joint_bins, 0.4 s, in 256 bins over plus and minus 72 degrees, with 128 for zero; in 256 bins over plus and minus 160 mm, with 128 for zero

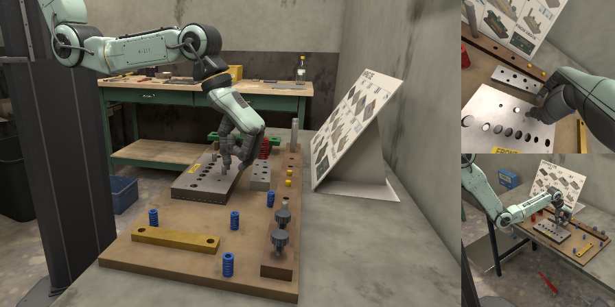R joints -41 15 84 -1 -73 -1, 487 381 81, -14 -15 -98, 72 66 -20, 5, tips 20 40 148, 21 76 150, 8 53 89, -13 49 79. Torso joints 838. Base. Camera 1065 107 321, -86 39 -33, 41 91 2

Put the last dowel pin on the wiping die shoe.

135 136 119 132 138 121 19 128 125 128 128 128 128 128 128 128 128 128 128 128 128 128 128
